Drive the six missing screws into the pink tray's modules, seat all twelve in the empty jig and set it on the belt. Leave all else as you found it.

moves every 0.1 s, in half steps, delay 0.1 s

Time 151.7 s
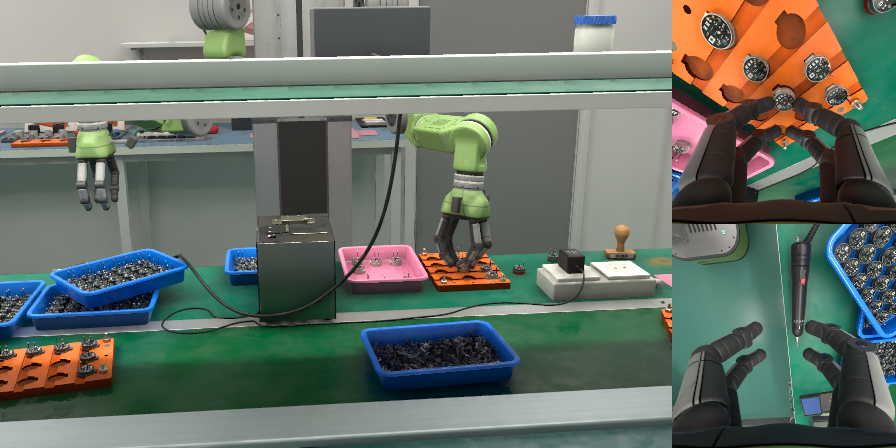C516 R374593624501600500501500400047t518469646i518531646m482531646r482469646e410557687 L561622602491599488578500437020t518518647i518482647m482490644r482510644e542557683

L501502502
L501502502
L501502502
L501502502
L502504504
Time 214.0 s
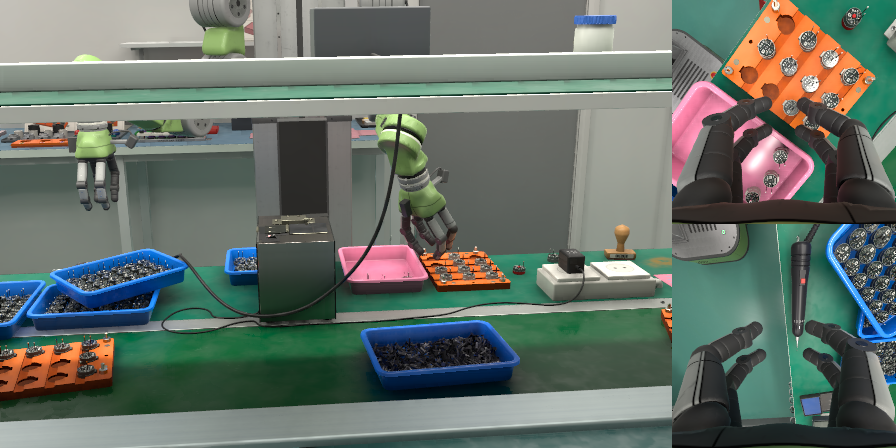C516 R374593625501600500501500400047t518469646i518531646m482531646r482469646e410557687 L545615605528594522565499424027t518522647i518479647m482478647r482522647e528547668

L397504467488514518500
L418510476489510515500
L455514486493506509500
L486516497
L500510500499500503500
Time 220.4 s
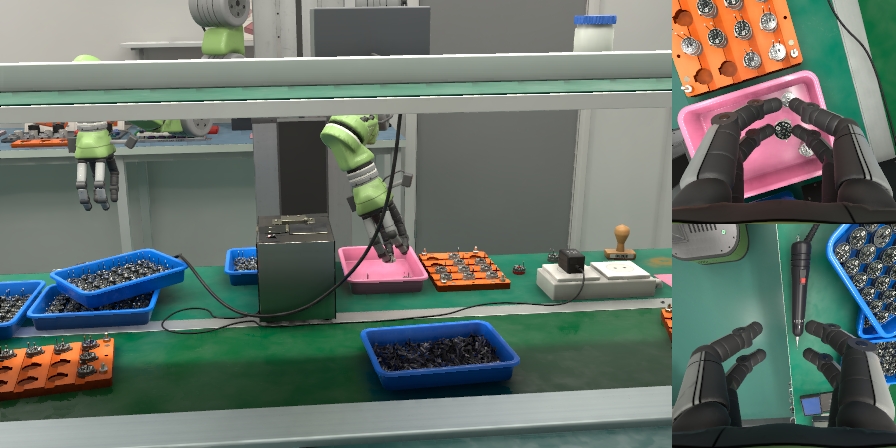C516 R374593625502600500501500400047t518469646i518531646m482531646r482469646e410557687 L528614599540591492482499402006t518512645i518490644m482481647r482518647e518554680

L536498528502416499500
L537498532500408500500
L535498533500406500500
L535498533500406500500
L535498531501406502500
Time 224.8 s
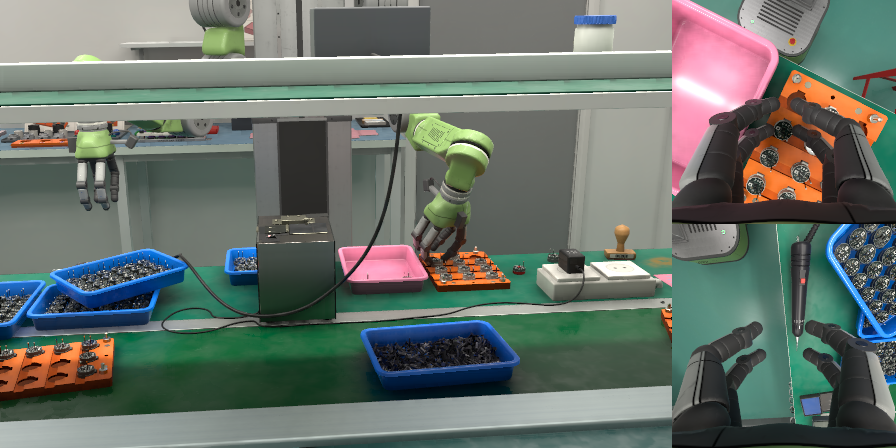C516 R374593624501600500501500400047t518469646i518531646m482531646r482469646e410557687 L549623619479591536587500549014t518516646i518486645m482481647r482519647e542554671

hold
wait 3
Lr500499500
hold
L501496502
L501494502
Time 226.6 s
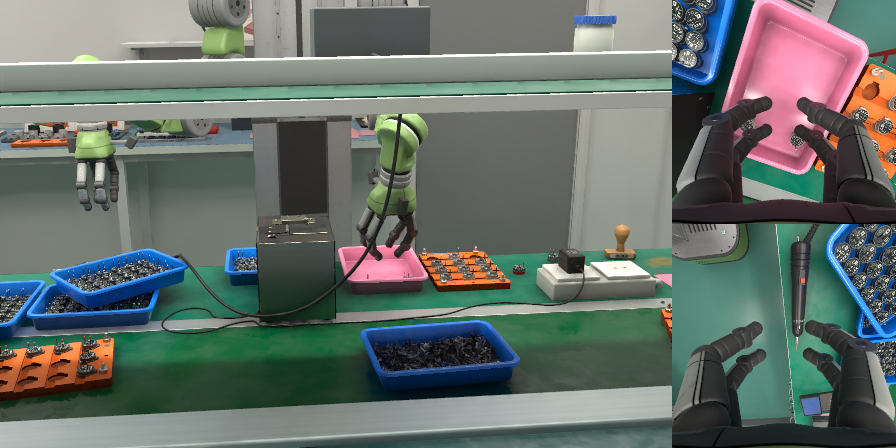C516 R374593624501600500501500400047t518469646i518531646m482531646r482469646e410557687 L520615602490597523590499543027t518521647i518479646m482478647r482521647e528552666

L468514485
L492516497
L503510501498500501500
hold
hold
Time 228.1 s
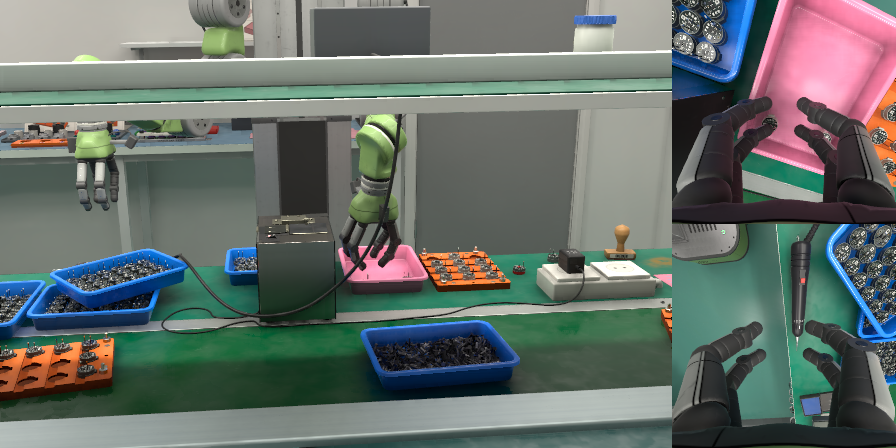C516 R374593624501600500501500400047t518469646i518531646m482531646r482469646e410557687 L514618598491598519591500542027t518521647i518479646m482479647r482521647e524550664

L502512506
L505526507
L504524505
L502512504
L502508506
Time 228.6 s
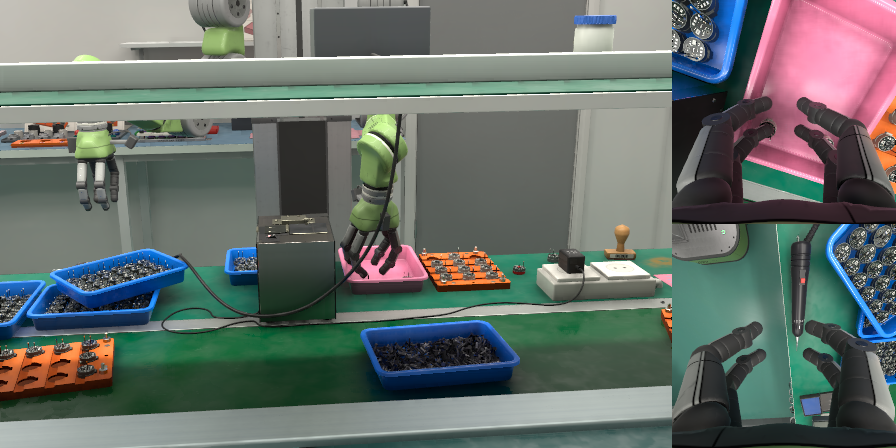C516 R374593624501600500501500400047t518469646i518531646m482531646r482469646e410557687 L515622599491598519591500542027t518521647i518479646m482479647r482521647e524550664

L505506507
L512502512
L517502519m500499500
L519502520
L519502520
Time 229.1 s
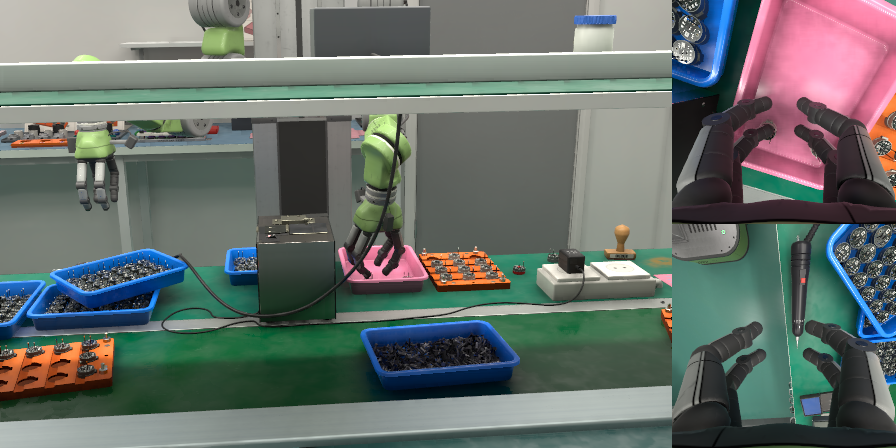C516 R374593625502600500501500400047t518469646i518531646m482531646r482469646e410557687 L517623601491598519591500542027t518521647i518479646m482479646r482521647e525553666

L519502520m500499501
L517500519
L513500514
hold
hold
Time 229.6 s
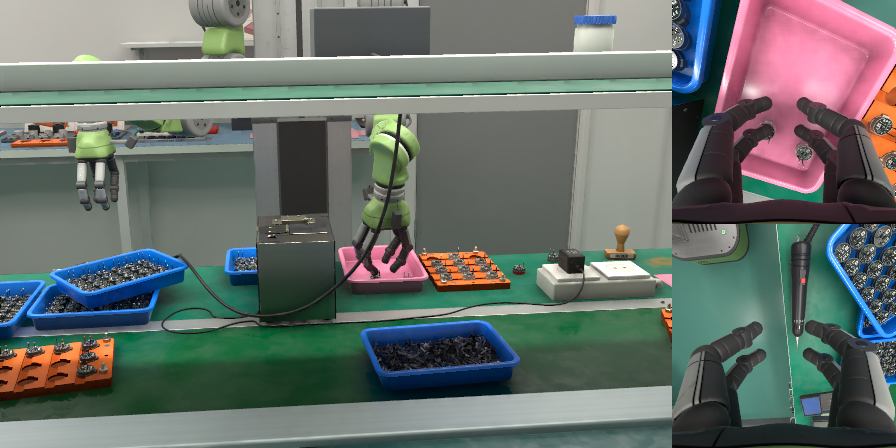C516 R374593625501600500501500400047t518469646i518531646m482531646r482469646e410557687 L521623605491598518591500542027t518521647i518479646m482478646r482521647e527557670

hold
L501484502m500499501
L501466502500502500500
L500456500500516500500
L500462500499536498500m500501499
L498476496497562499500
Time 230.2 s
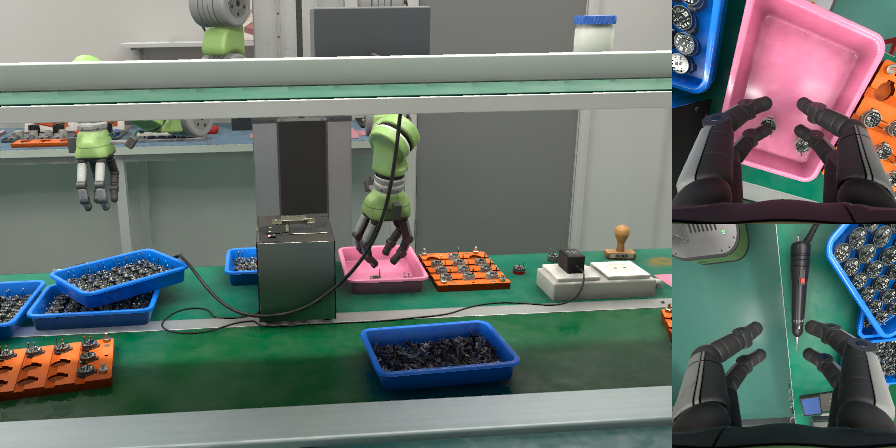C516 R374593624501600500501500400047t518469646i518531646m482531646r482469646e410557687 L521618605492598519593500537027t518521647i518479646m482477647r482521647e526556670

L500492494497582499500
L498498490497592499500
L499500487498590501500
L500504489498574501500
L500510494498552501500
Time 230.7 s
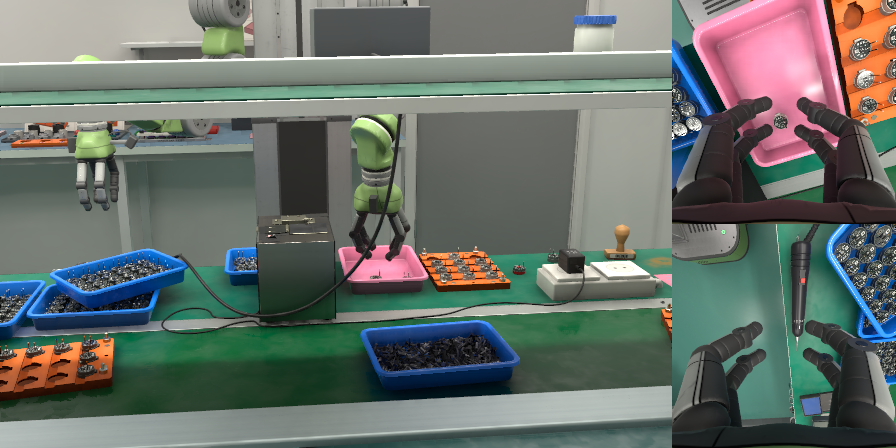C516 R374593624501600500501500400047t518469646i518531646m482531646r482469646e410557687 L520615602507598517594500465027t518521647i518479646m482479646r482521647e523553668

L501516497498528501500
L501516502
L502510504
L501502502
hold
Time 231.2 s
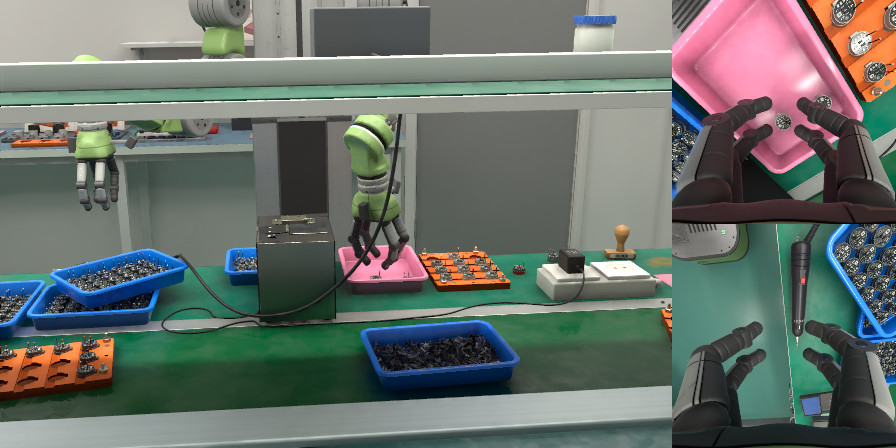C516 R374593624501600500501500400047t518469646i518531646m482531646r482469646e410557687 L520618600510598514582500442027t518521647i518479646m482479646r482521647e521553669

hold
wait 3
L503512501
L503526501
L503530501
L501526502t500497500i500502500m500502500r500497500
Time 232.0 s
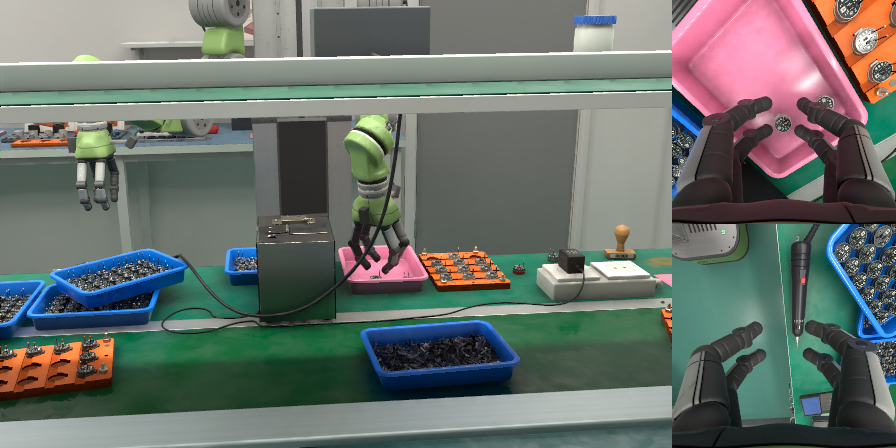C516 R374593624501600500501500400047t518469646i518531646m482531646r482469646e410557687 L520621600510598514582500443027t518521647i518479646m482479646r482521647e521553668

L501516502t500495500i500505500m500504500r500494500
L502508504t500495500
Lt500495500i500505500m500501500r500499500
Lt500498499i500502499m500502499r500496498
Lt500496498i500506498m500508498r500491497
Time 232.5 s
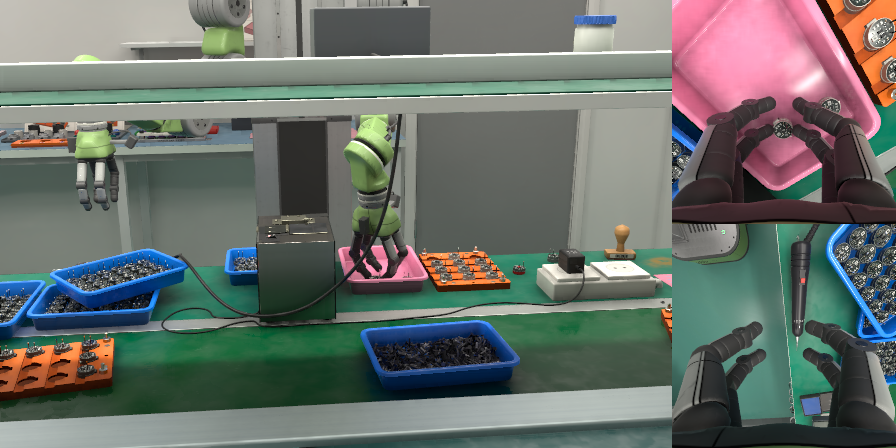C516 R374593625501600500501500400047t518469646i518531646m482531646r482469646e410557687 L520626600510598514582500443017t518516647i518483646m482480647r482518647e521554668

Lt500496498r500490497
Li500505498m500509498
L502496504r500491497
L502480504
L503462503m500508497
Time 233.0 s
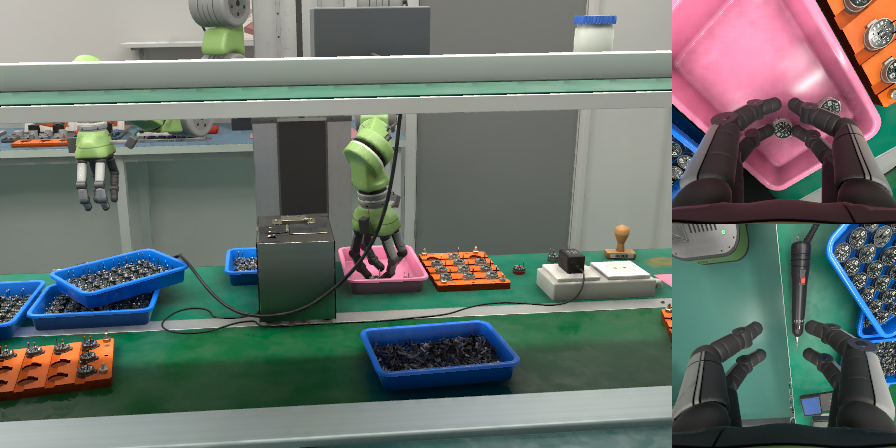C516 R374593624501600500501500400047t518469646i518531646m482531646r482469646e410557687 L520625600510598514582500443006t518511645i518490644m482481647r482517647e521554668

L511450506500502500500
L523450514
L546468526500502500500
L568488539
L588498550502504499500
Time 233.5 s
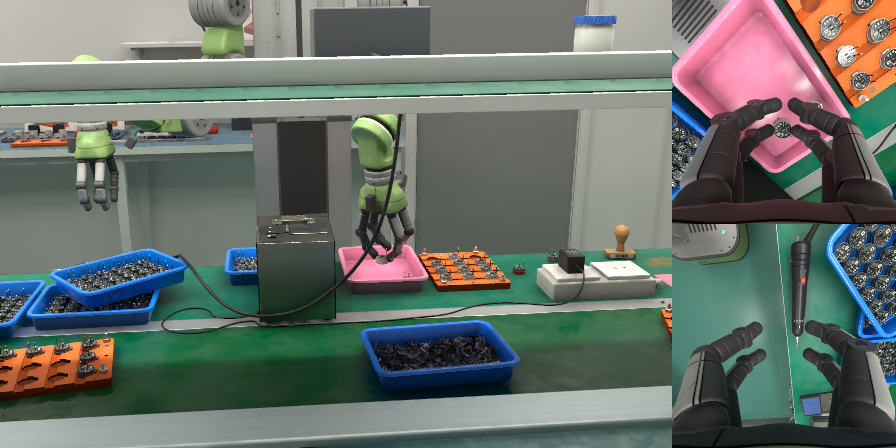C516 R374593624502600500501500400047t518469646i518531646m482531646r482469646e410557687 L526615603510599513581499442005t518511645i518490644m482481646r482517647e524556672

L600500558502506499500
L604500561
L605500560500504500500
L605500560500506500500
L603500559502506499500
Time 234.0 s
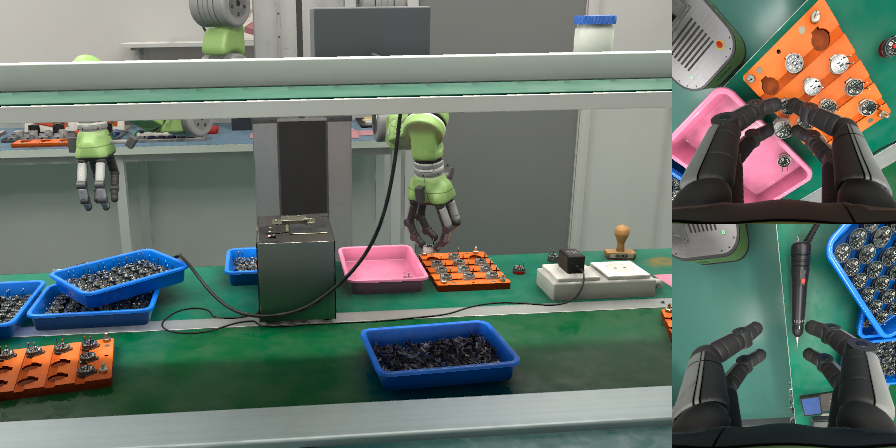C516 R374593625502600500501500400047t518469646i518531646m482531646r482469646e410557687 L552615618510599513579500439005t518511645i518490644m482481646r482517647e534562686

L592500553
L577502544501502497500
L554512531
L532524519502502499500
L513532510500502500500
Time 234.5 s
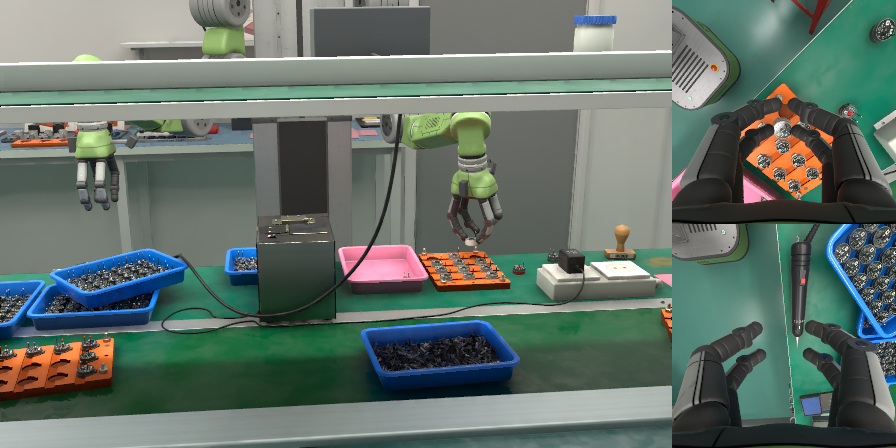C516 R375593625501600500501500400047t518469646i518531646m482531646r482469646e410557687 L575616631511599513577500436005t518511645i518490644m482481646r482517647e540564694

L503528503
L500516500
hold
hold
hold
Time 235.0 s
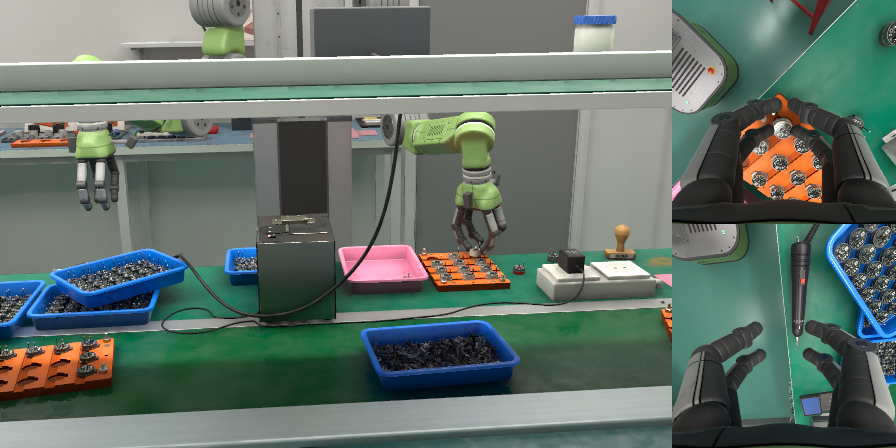C516 R374593624501600500501500400047t518469646i518531646m482531646r482469646e410557687 L576622632511599513576500435005t518511645i518490644m482481646r482517647e540566695

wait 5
L499498503
hold
hold
hold
L500500500502498499500
L500502500502496499500
L500502500
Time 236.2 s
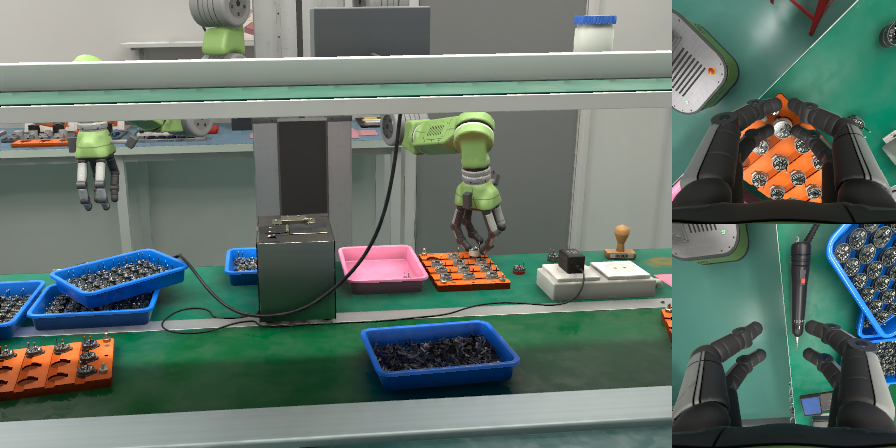C516 R374593625501600500501500400047t518469646i518531646m482531646r482469646e410557687 L576622631511598514577500436005t518511645i518490644m482481646r482517647e540566694

L501504502
hold
L501502502
L501502502
L501502502
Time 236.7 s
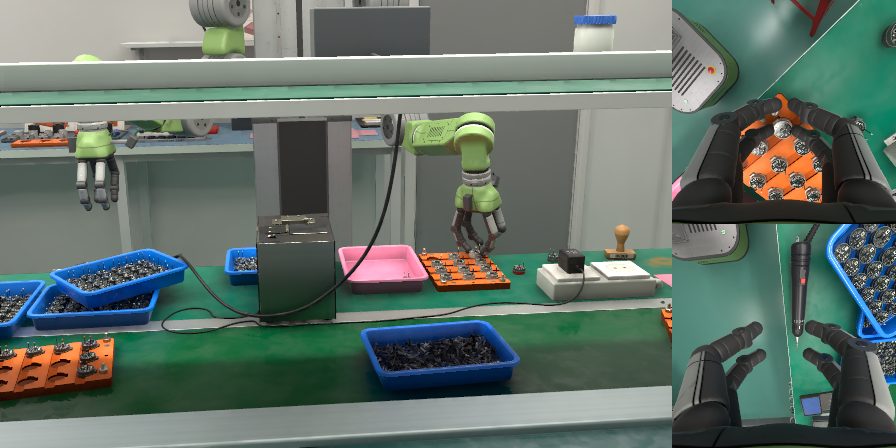C516 R374593625501600500501500400047t518469646i518531646m482531646r482469646e410557687 L576623631511598514577500437005t518511645i518490644m482481646r482517647e540566694

hold
hold
hold
L499498503
L499494503
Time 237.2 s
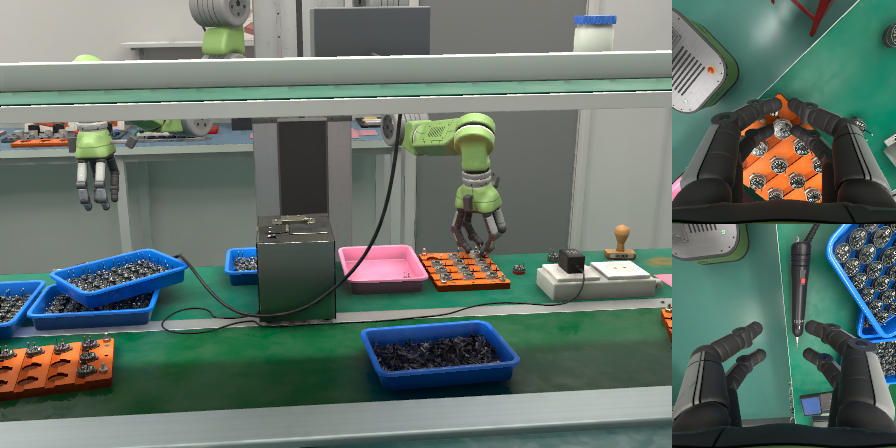C516 R374593625501600500501500400047t518469646i518531646m482531646r482469646e410557687 L576623631511598514577500437005t518511645i518490644m482481646r482517647e540566694

L501492502
L501492502
hold
hold
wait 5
L500500500501500497500
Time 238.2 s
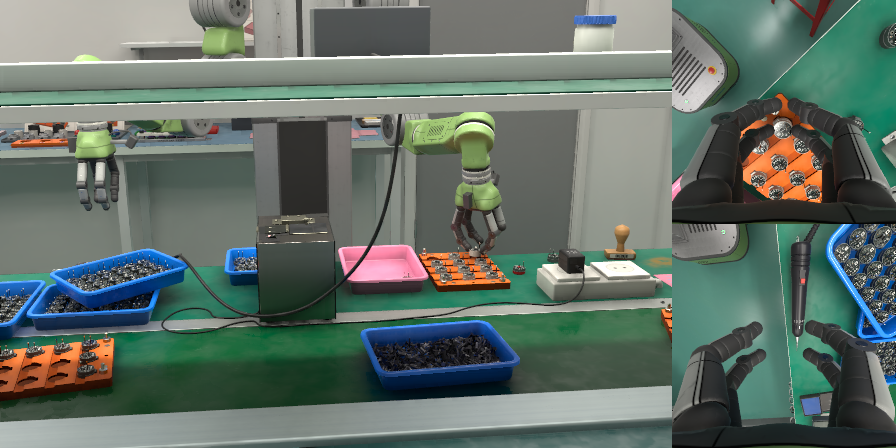C516 R374593624501600500501500400047t518469646i518531646m482531646r482469646e410557687 L576622631511598514577500437005t518511645i518490644m482481646r482517647e540566694

L500502500502500495500
L500502500
L501502502
L501502502
L501502502
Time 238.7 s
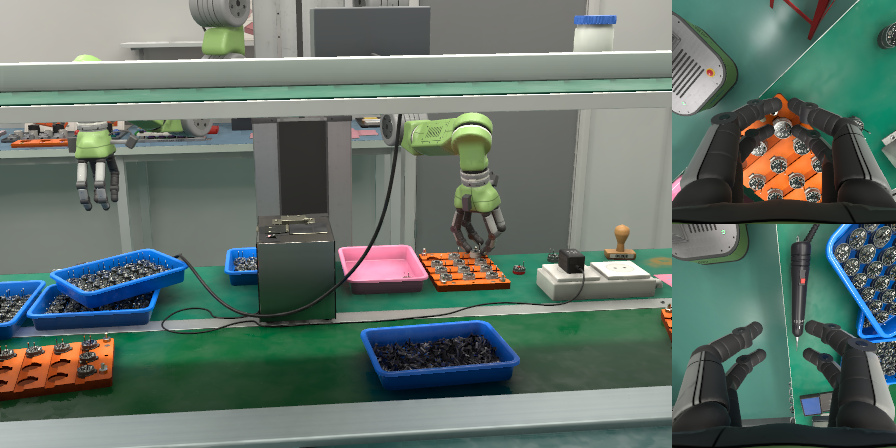C516 R374593624501600500501500400047t518469646i518531646m482531646r482469646e410557687 L576623631514598515577499437005t518511645i518490644m482481646r482517647e540566694

L501502502
hold
hold
L501498502
L501494502
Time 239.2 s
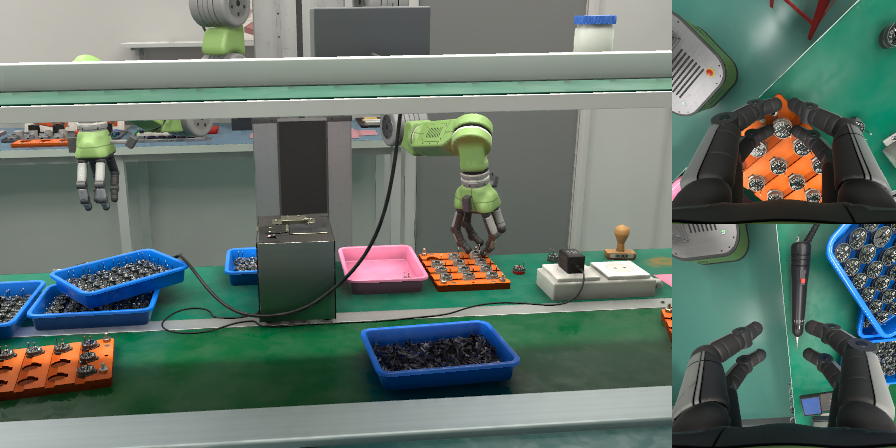C516 R374593625501600500501500400047t518469646i518531646m482531646r482469646e410557687 L576623631514598515577499437005t518511645i518490644m482481646r482517646e540566694

L499492503
L499492503
hold
L501498502
hold
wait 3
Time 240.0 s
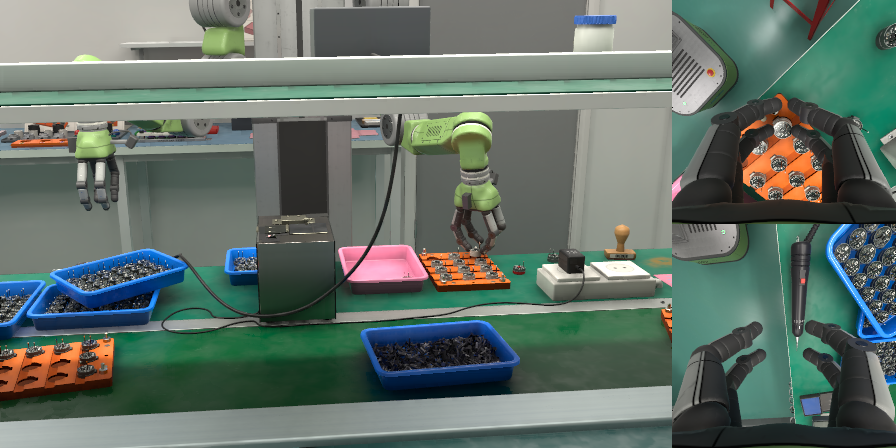C516 R374593624501600500501500400047t518469646i518531646m482531646r482469646e410557687 L576622631514598515577499437005t518511645i518490644m482481646r482517646e540565694

hold
L501500502499500503500
L501502502497498503500
L501504502497498503500
L501504502
L501502502
L501502502
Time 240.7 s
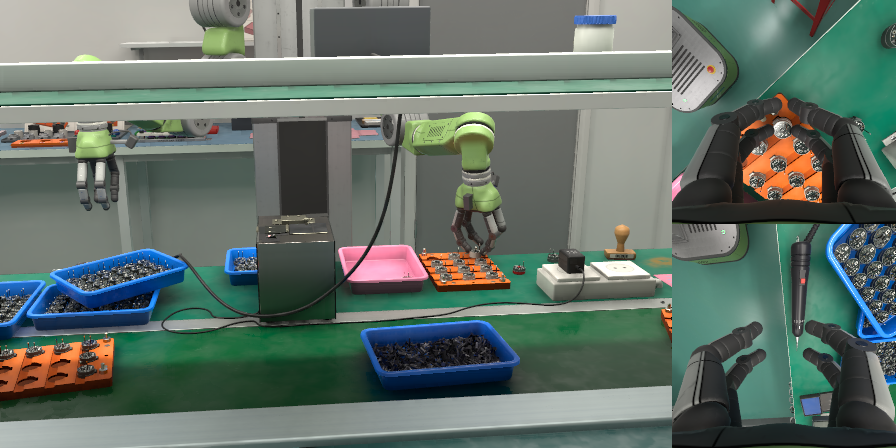C516 R374593624501600500501500400047t518469646i518531646m482531646r482469646e410557687 L576623631511598514578500437005t518511645i518490644m482481646r482517646e540566694

L501502502
L501502502
hold
hold
hold
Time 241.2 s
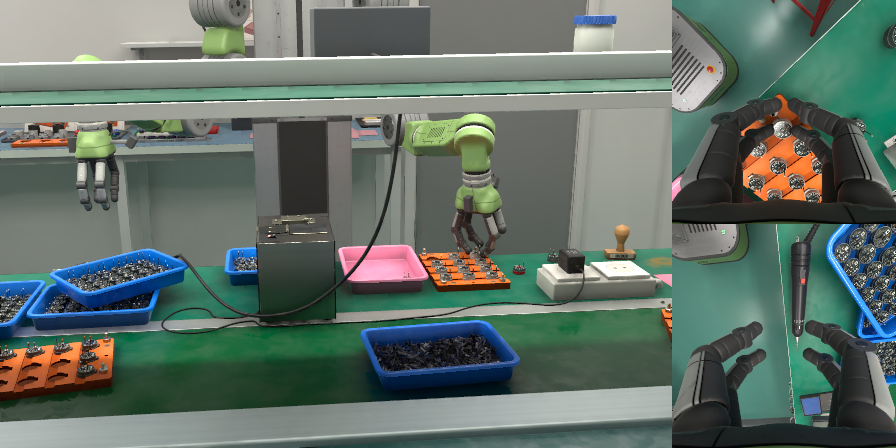C516 R374593624501600500501500400047t518469646i518531646m482531646r482469646e410557687 L576623631511598514578500437005t518511645i518490644m482481646r482517646e540566694

L499498503
L497498503m500508498
Lt500503501i500497501m500506499r500494498
Lt500507501i500492502m500501500r500500499
Lt500510502i500489503m500498500r500504500
Li500491502m500498500r500504500
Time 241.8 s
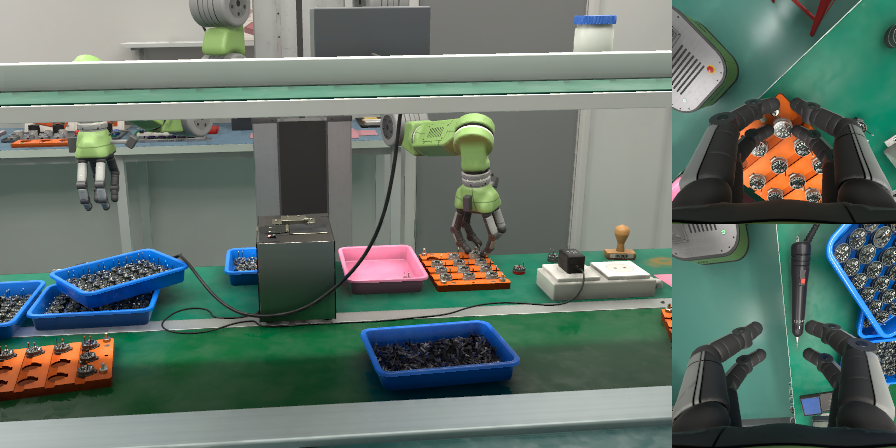C516 R375593624501600500501500400047t518469646i518531646m482531646r482469646e410557687 L576623631511598514578500437014t518515646i518486645m482480647r482518646e540566694

Lm500498500r500504500
Lr500502500
hold
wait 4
L501494502
L501480502
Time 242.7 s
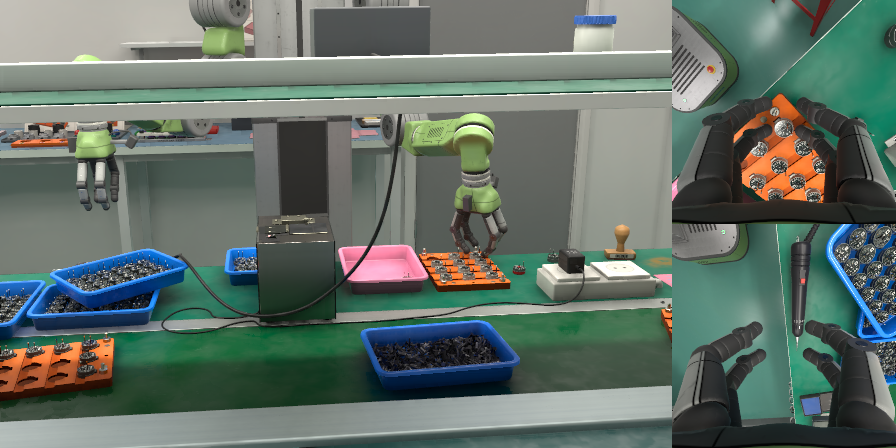C516 R374593624501600500501500400047t518469646i518531646m482531646r482469646e410557687 L576623631511598514578500437026t518521647i518479647m482478647r482522646e540566694

L498466501
L481462491500496500500
L461464475502490499500
L431478455502482499500
L406492437502476499500
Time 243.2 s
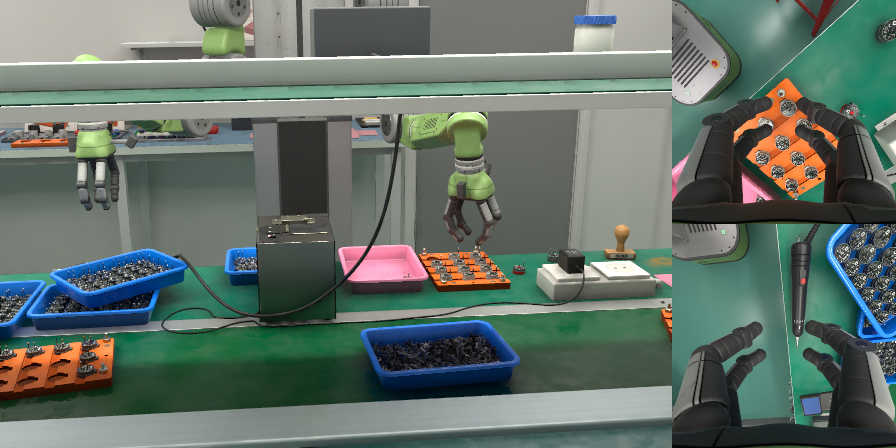C516 R375593625501600500501500400047t518469646i518531646m482531646r482469646e410557687 L570615627511598515581499442026t518521647i518479647m482478647r482522646e539564692

L392498428502472499500
L387498426502472499500
L387498428501472502500
L395498431501472502500
L419502447500478500500
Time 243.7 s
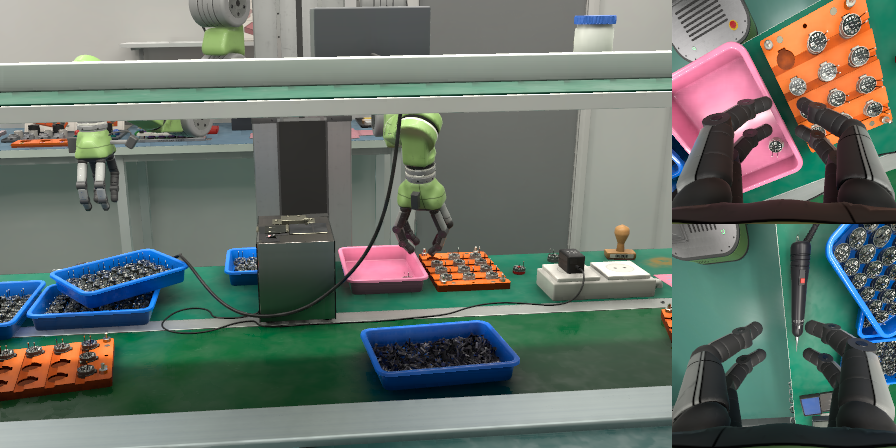C516 R374593624501600500501500400047t518469646i518531646m482531646r482469646e410557687 L540615607508598520594500465026t518521647i518479647m482478647r482522646e531557675

L444508465498486501500
L471514484499492503500
L494514496
L503510501
hold
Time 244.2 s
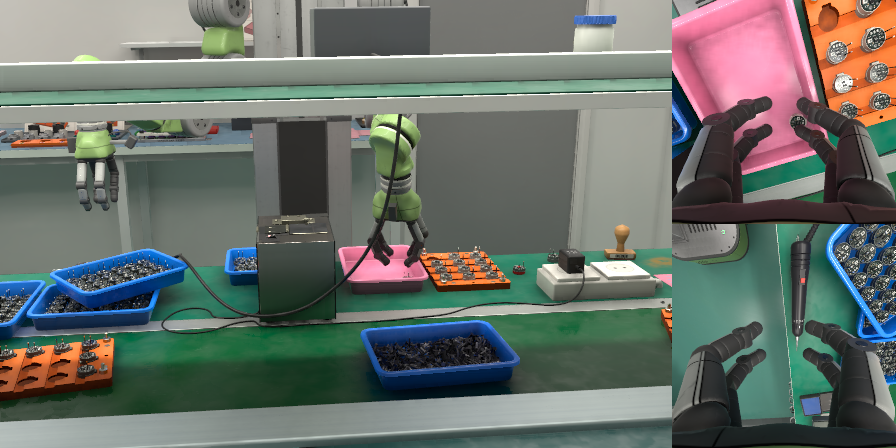C516 R374593624501600500501500400047t518469646i518531646m482531646r482469646e410557687 L529618600506598521597500474027t518521647i518479647m482478647r482522646e527551665

hold
L502498504
hold
hold
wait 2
L502512504
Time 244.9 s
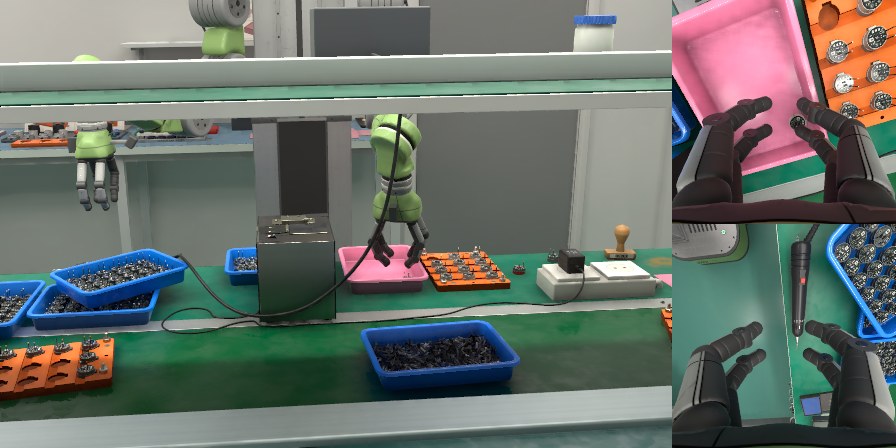C516 R374593624501600500501500400047t518469646i518531646m482531646r482469646e410557687 L529618600505598521596500474027t518521647i518479647m482478647r482522646e527551665

L500526506
L500522506
L502512504
L500508504
L496506506
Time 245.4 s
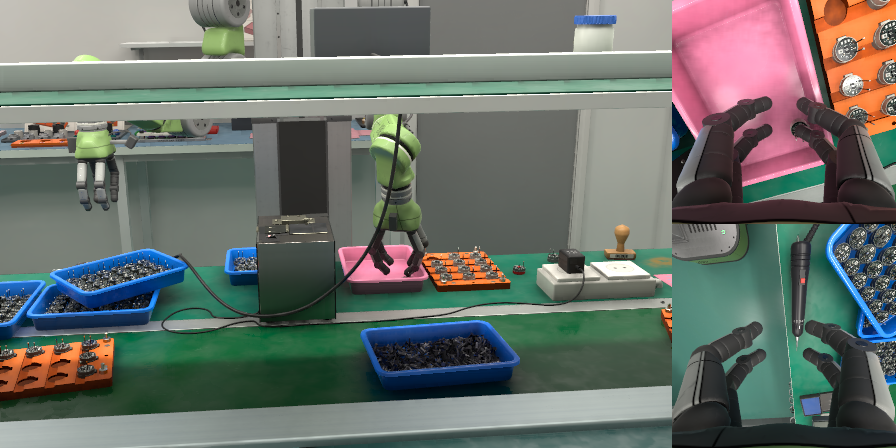C516 R374593624501600500501500400047t518469646i518531646m482531646r482469646e410557687 L529623601505598521596500474027t518521647i518479647m482478647r482522646e527551665

L489502509
L483502511r500500501
L479502511500500500500
L479502511
L479502513
